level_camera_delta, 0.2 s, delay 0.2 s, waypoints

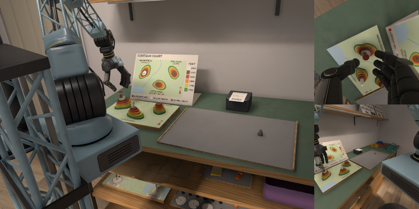R -262 499 1383, 12 99 10, 81 -16 57, 39, tips 0 -32 176, 30 30 178, 0 30 178, -30 30 178. Base. Camera 661, -4 42 91, 100 9 0

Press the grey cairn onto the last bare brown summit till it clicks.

R574497459499500500499t500500500i500500500m500500500r500500500 B500500500
